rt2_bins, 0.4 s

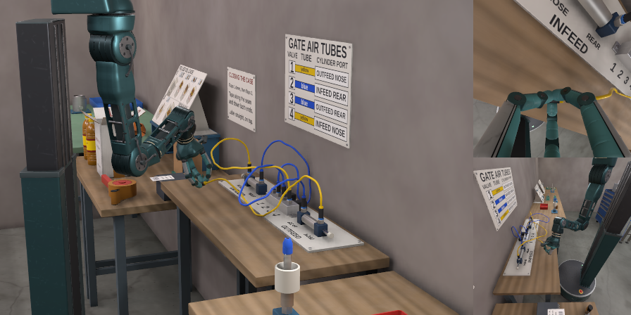R 312 299 60, 36 -4 -93, 36 -91 18, 4, tips 0 -5 147, 6 4 149, -16 9 153. Base. Camera 398 -2044 697, 1 97 -23, 100 -1 -1

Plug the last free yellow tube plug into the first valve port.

0 156 115 135 112 83 156 193 128 128 128 128 128 128 128 128 128 128 128 128
